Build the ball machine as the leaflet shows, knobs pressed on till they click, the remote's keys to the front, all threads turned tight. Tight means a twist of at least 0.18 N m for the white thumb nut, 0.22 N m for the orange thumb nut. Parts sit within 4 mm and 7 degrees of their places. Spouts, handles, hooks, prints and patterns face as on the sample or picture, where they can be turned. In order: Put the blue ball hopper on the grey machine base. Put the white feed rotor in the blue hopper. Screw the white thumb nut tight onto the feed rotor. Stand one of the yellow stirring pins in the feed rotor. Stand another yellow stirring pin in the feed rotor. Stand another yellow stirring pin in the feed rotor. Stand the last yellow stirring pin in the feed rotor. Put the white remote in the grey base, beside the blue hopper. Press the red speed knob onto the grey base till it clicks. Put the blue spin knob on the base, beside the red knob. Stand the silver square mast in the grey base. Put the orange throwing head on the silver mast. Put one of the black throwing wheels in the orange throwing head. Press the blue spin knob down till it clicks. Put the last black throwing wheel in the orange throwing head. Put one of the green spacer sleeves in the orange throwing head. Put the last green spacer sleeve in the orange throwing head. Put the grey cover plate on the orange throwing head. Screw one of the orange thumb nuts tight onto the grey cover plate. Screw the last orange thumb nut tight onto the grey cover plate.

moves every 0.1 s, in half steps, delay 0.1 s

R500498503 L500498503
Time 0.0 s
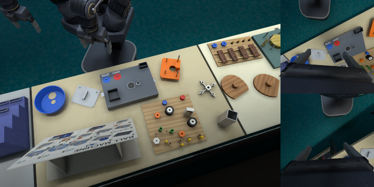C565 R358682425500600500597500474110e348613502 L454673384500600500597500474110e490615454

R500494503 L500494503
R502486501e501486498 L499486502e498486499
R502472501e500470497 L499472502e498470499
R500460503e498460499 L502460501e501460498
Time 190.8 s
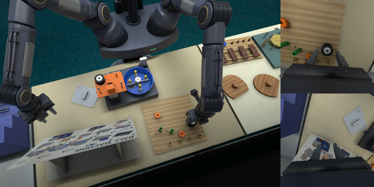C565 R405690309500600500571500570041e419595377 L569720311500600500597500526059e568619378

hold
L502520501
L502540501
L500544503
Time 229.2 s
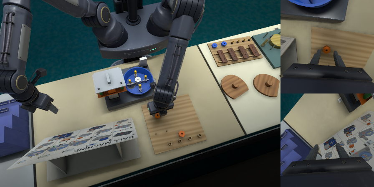C565 R407677310501600501597499474060e415592384 L525722321500600500596500529043e544613379

R483518490499490502500
R494510498
hold
hold
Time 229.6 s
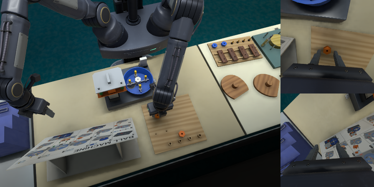C565 R405680309500600500598500478060e414594382 L525722321500600500596500529043e543613379

hold
hold
hold
R503496502
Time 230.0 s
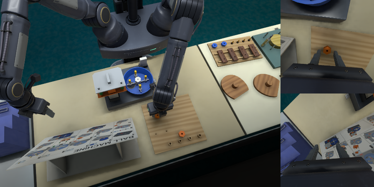C565 R405680309500600500598500478060e414594382 L525722321500600500596500529043e544613379

hold
R503496502
hold
hold
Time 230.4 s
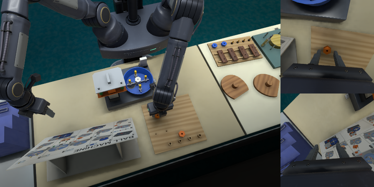C565 R405679309500600500598500478060e414594382 L525722321500600500596500529043e544613379

L502516501
L502532501
L502536501
L500528503
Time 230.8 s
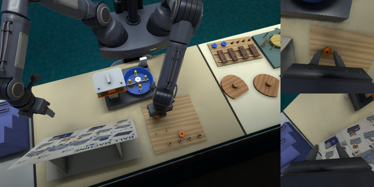C565 R405679309500600500598500478060e414594382 L525728321500600500596500529043e543616377

L500514503
L502504501
hold
L500498503500500500460
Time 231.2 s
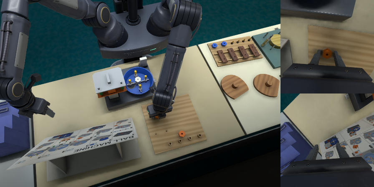C565 R405679309500600500598500478060e414594382 L525730321500600500596500529043e543618376

L500498503500500500460
L500498503500500500460
L502498501500500500466
hold
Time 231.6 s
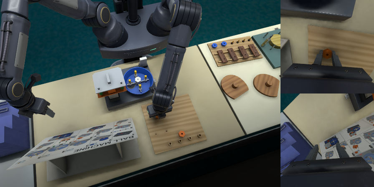C565 R405679309500600500598500478060e414594382 L525730321500600500596500529028e543618376

hold
hold
hold
hold
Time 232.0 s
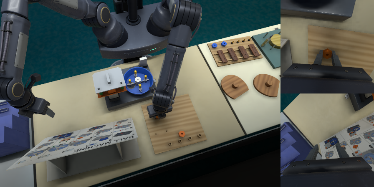C565 R405679309500600500598500478060e414594382 L525730321500600500596500529028e543618376

hold
L500472503
L499444502
L492418504500496500500
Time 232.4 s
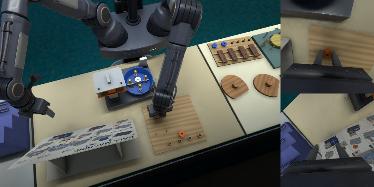C565 R405679309500600500598500478060e414594382 L525724321500600500596500529028e543614378

L482404507500492500500
L470402510500486500500
L456404512500480500500
L445408514500476500500
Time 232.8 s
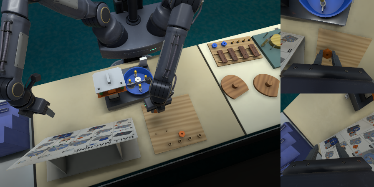C565 R405679309500600500598500478060e414594382 L519704322500600500592500539028e541604386

L438414516500472500500
L431422519500470500500
L426428520500468500500
L420432520500464500500
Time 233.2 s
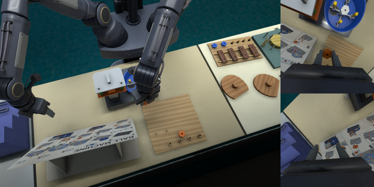C565 R405679309500600500598500478060e414594382 L501685326500600500579500561028e532598393

L419438522500462500500
L413444523500462500500
L412450522500460500500
L409456522500458500500
